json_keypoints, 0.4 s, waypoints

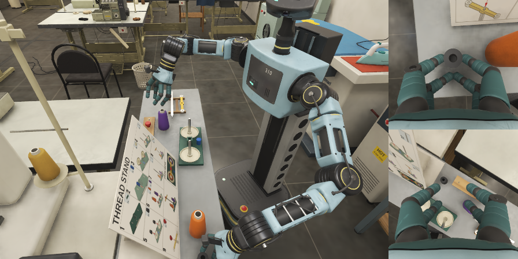R 543 -140 249, 46 9 -88, 20 -98 0, 46, tips 19 -31 131, 19 31 131, -19 31 131, -19 -31 131. L 577 430 25, 43 -19 -88, -41 -91 0, 27, tips 19 21 130, 19 -22 131, -19 -7 126, -19 7 126. Base. Camera 725 631 754, -32 -68 -66, -91 42 1
{"right": {"points": [487.2, -150.9, 355.1, 536.1, -107.5, 249.2, 549.2, -171.8, 249.3], "thumb": [19.0, -30.6, 131.3], "index": [18.6, 31.2, 131.4], "middle": [-18.6, 30.8, 130.9], "ring": [-18.6, -30.9, 131.1]}, "left": {"points": [525.8, 453.0, 131.5, 567.4, 408.6, 25.5, 586.6, 451.6, 25.4], "thumb": [18.9, 21.1, 130.4], "index": [18.6, -22.2, 130.8], "middle": [-18.6, -6.6, 125.7], "ring": [-18.6, 6.5, 125.9]}, "base": [0.0, 0.0, 0.000]}

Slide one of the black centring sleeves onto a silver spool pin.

{"right": {"points": [487.3, -151.2, 355.0, 536.1, -107.7, 249.2, 549.3, -172.0, 249.2], "thumb": [19.0, -30.7, 131.3], "index": [18.6, 31.3, 131.4], "middle": [-18.6, 30.6, 130.8]}, "left": {"points": [524.2, 451.9, 144.4, 569.2, 414.8, 38.3, 582.0, 444.2, 38.3], "thumb": [18.9, 8.0, 126.5], "index": [18.6, -1.1, 123.8], "middle": [-18.6, -3.2, 124.2], "ring": [-18.6, 3.2, 124.1]}, "base": [-0.1, 0.0, 0.000]}
